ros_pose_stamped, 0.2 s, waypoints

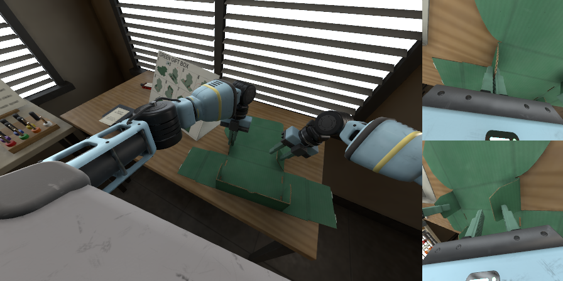R 597 -77 66, 0 44 -90, 3 -90 -44, 40. L 600 108 55, -27 0 -96, 3 -100 -1, 3. Base. Head 22 48. Camera 175 30 536, 62 25 -74, 37 -93 0
right_pose: {position: {x: 0.5971, y: -0.0767, z: 0.0657}, orientation: {x: -0.974, y: -0.015, z: -0.003, w: 0.225}}
right_gripper: {position: 0.0396}
left_pose: {position: {x: 0.5996, y: 0.1082, z: 0.0552}, orientation: {x: -0.991, y: -0.014, z: 0.137, w: 0.004}}
left_gripper: {position: 0.0025}
base: {forward: 0.0000, left: 0.0000, turn_left: 0.000}
head: {pan: 0.383, tilt: 0.839}

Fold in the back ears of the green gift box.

right_pose: {position: {x: 0.5969, y: -0.0635, z: 0.0517}, orientation: {x: -0.981, y: -0.015, z: -0.005, w: 0.191}}
left_pose: {position: {x: 0.5995, y: 0.1078, z: 0.0546}, orientation: {x: -0.991, y: -0.013, z: 0.136, w: 0.003}}
left_gripper: {position: 0.0046}
base: {forward: 0.0001, left: 0.0001, turn_left: 0.000}
